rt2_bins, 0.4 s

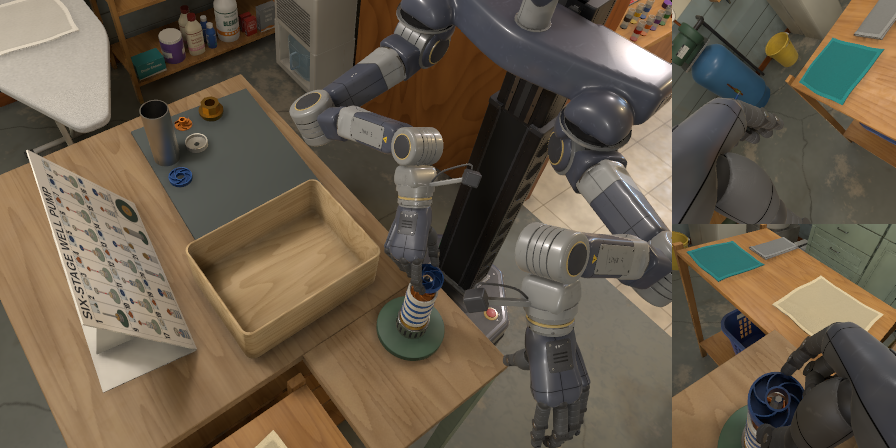R 454 180 227, -14 40 -91, 94 35 0, 33, tips 15 13 124, 15 78 125, 6 45 63, -10 43 56, -22 42 51. L 556 438 331, -1 0 -100, -50 -87 0, 96, tips 15 12 123, 21 -106 124, 4 -106 125, -13 -107 122, -28 -104 102. Base. Camera 965 438 1126, -42 -41 -81, -74 67 5

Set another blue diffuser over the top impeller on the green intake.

0 128 128 108 128 128 128 207 128 128 128 128 128 128 128 128 128 128 128 128 128 128 128 128 128 128 128 128 128 0 128 128 128 128 128 128 128 128 128 128 128 128 128 128 128 128 128 128
